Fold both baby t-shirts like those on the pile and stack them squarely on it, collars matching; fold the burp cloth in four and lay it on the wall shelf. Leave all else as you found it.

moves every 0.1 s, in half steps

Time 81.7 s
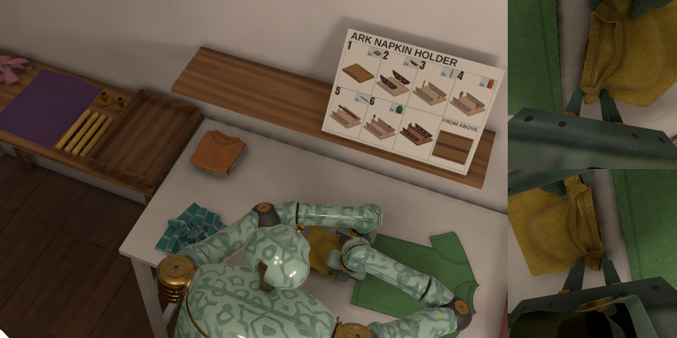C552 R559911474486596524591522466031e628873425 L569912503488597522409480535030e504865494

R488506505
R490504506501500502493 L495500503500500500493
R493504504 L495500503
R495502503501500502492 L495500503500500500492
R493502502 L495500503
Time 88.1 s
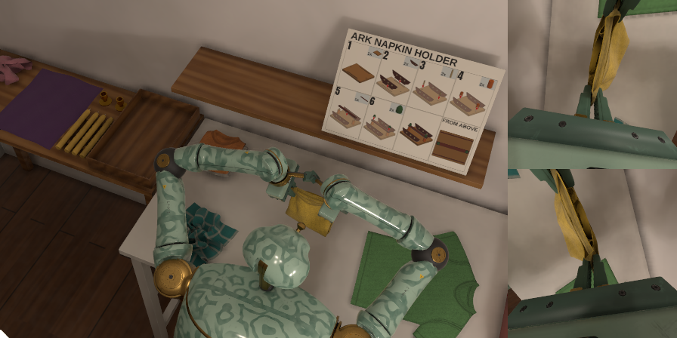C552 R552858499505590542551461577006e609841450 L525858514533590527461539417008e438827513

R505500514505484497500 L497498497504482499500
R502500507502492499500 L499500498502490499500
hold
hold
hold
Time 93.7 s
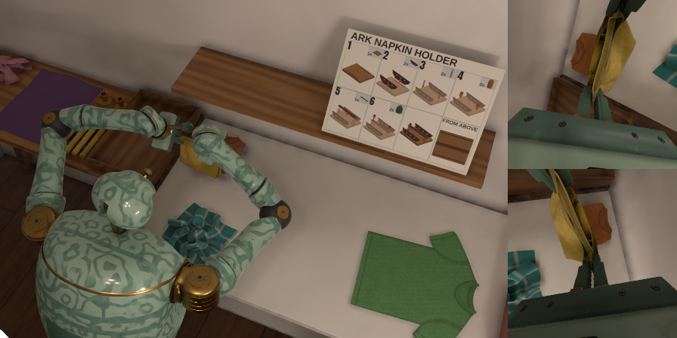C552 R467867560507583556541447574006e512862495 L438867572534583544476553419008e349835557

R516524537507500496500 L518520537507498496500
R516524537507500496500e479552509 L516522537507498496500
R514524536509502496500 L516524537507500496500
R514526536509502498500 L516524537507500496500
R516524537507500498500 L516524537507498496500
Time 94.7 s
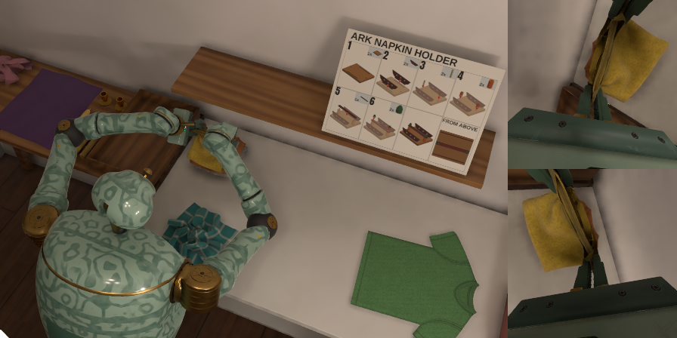C552 R476880579512577563540439568006e502881498 L447880592536577552480561424008e355849560

R504502509 L504502509
R500500502 L501498502
hold
hold
R501502506 L501504504
R505508514 L505510514
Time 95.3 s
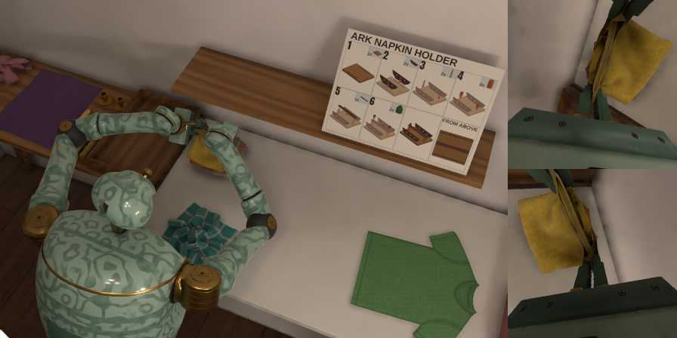C552 R477881581512577563540438567006e502882498 L448881593537577553480562424008e356850560

R509518521 L509516521
R512522526500498500500 L512522526
R512524528498498501500 L514524528498500500500
R512526528 L512526528
R510528525498500501500 L511528523498500500500
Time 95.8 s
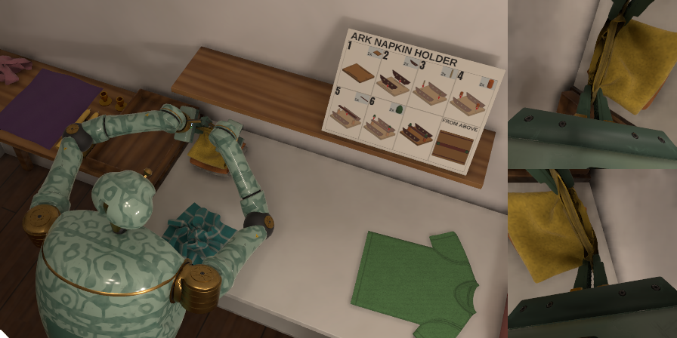C552 R480887589511578562540440569006e500883499 L451887601536578551479560423008e360854560

R509530523 L511530523498500500500
R509532521498500501500 L509532523496500501500
R509534521496498501500 L509532521496500501500
R508534518496498501500 L508534518495502503500
R506532516496500501500 L506534516495502503500
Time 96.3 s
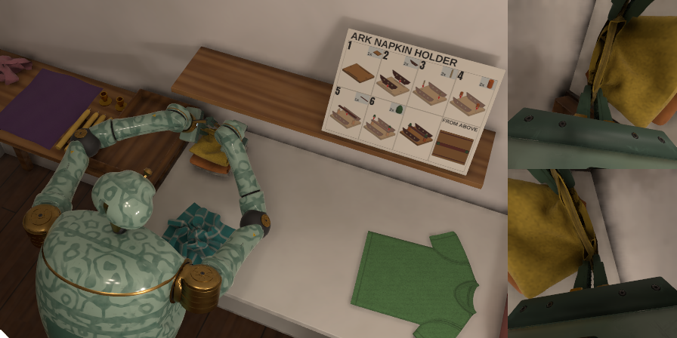C552 R482897595509581559541443572006e497883500 L454897607535581547478556421008e365860559

R505528512495500503500 L505528512496500501500
R504520507496498501512 L504520509498500501515
R504514507 L504510509498500501510
R505510512498500500518 L505506512498500500517
R505510515 L505506515
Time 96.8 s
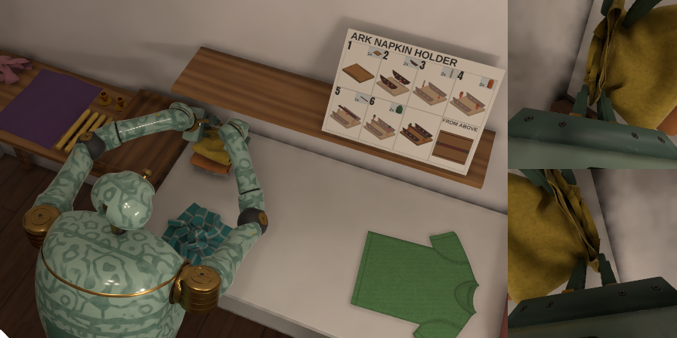C552 R484899598508582557541445573026e495881502 L455900610535582545477554419024e369861559

R502512519498500501505 L504504517500500502506
R502512525500500502500 L506504526501500502500
R507512530504500501500 L509506533504500501500
R511510531507502498500 L511504533507498498500
R513508532509502496500 L511502531511498498500
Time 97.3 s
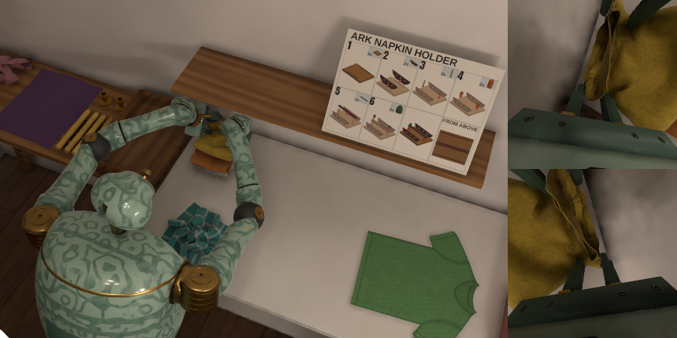C552 R486898603508581558541444572029e492878504 L457899616536581547478556420030e373861557

R510498525512502495500 L509492525514496495500
R508490518516504494500 L508484518516496494500
R501474504518504492500 L501468502518496494500
R493458486518504492500 L494454484518496494500
R484452463 L484452463e459476509
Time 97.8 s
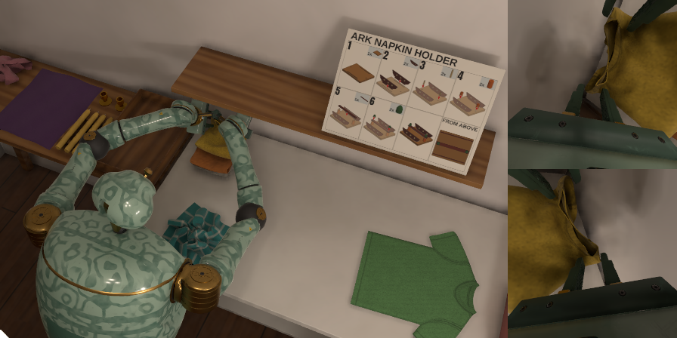C552 R487893606515572568539433563031e495880503 L458893618538572559483568428030e370860558

R478458447 L478460447502500499500e457472508
R472466436498498501500 L473466434498502501500
R473470434493498502500 L471472433493502502500
R482482457 L482482457
R494494484 L494494484
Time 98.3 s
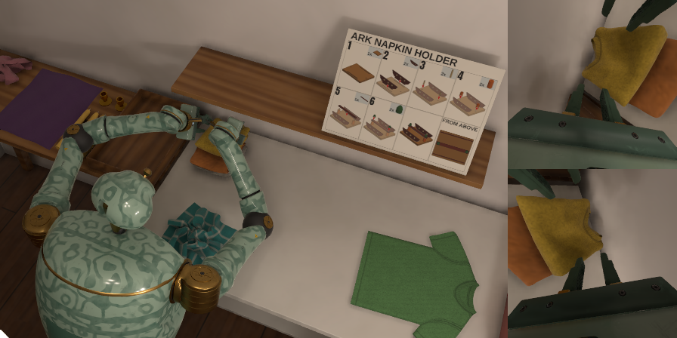C552 R481884591514572568539433563031e499883499 L452884603538572558483567428030e360854560

L499502498498500501500
hold
hold
L500498498
hold
R496500499
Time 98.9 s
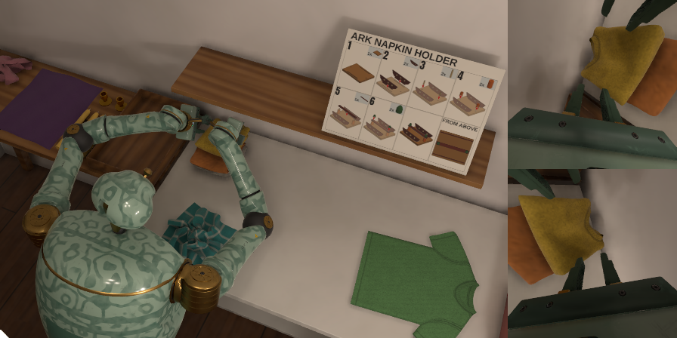C552 R481884591514573567539434564031e499883499 L452885603538573557483566427030e360854560

hold
R499498498
hold
hold
R493522496490500506476 L504520491491502504476
R487544495481498510500 L510542486482504508500
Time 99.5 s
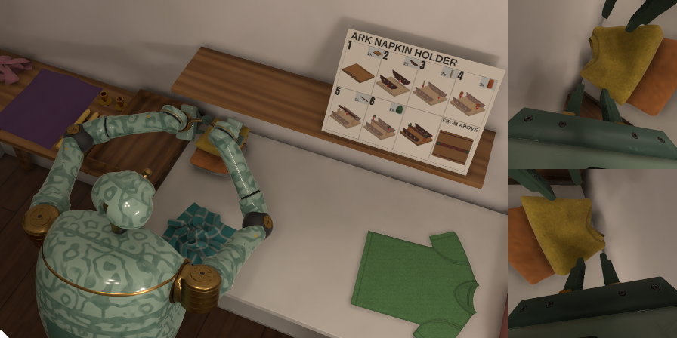C552 R480886591513575565540436566014e499883499 L452886602537575555482564426026e361855560

R489552493479496509500 L507550487479504511500
R496548493480496507500 L500548490479504509500
R498542493482496506500 L496542493482504506500
R497538495486498507500 L497538495486504505500
R497532495491498504500 L499530496491502504500
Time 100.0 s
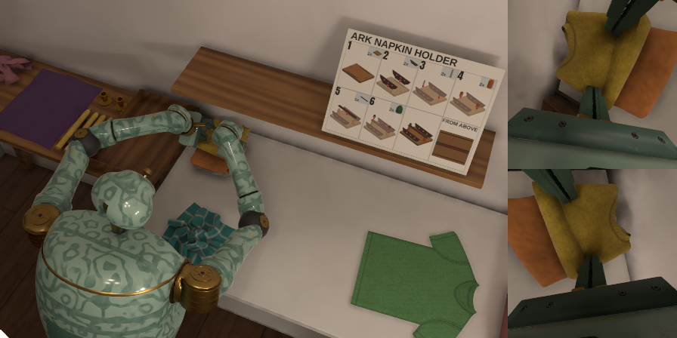C552 R478899590505586551542452577003e496884500 L453899600533586540474549416002e365859559

R499522496495498503500 L499522496495500503500
R498518493 L497514495498500501500
R498516491 L496514491
R495516486 L494512484
R491516479 L491512479
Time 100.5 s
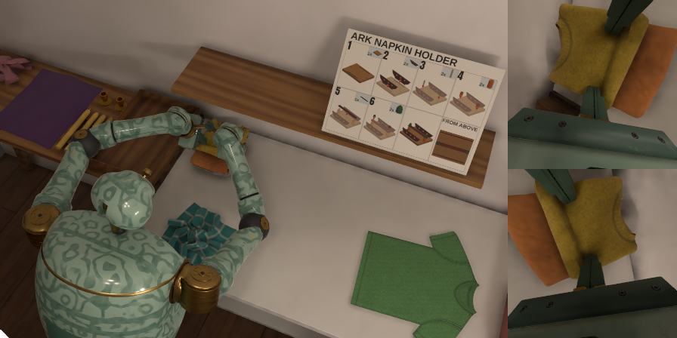C552 R478900588504586551542453577000e497886499 L452901599533586538474547416000e365860560

R490516475 L489512477
R490516475 L490512475
R491516477 L491512477
R490514481 L493512480
R493514488 L495512486
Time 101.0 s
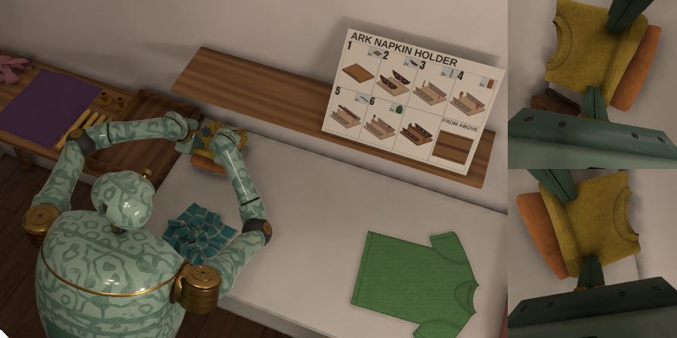C552 R475900583504586551542452577000e499889497 L450901593533586539474548416000e361860560

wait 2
R499514498496500501500
hold
R497514495 L498510493
R496510491 L496506491
R493508486 L495504486
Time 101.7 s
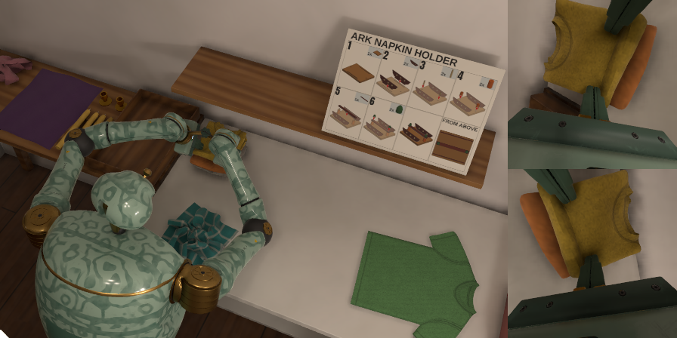C552 R475900582504586551542453577000e499889497 L449900592533586538474547416001e360859560

R492508482 L492504482
R491508477 L491506477
R489508477e501514494 L491506477
R491508479 L491506479
R492508484 L492506482
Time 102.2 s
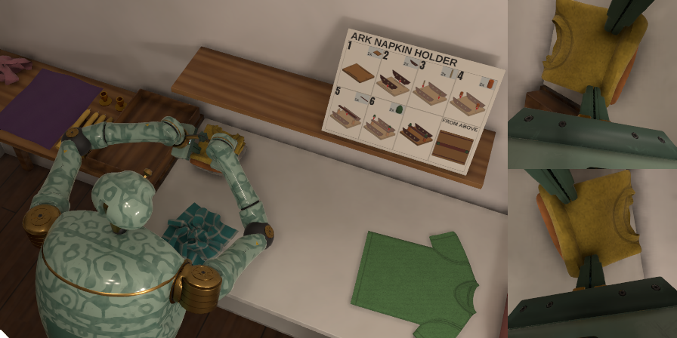C552 R473900577504586550542453578001e500891495 L447900588533586538474547416001e358859561

R493506486 L494502484e496488499
R494496490 L496492489e498484500
R497480495 L499478496
R500460502502500499500 L501460502502500499500
R502446507507502496500 L502444507509498498500
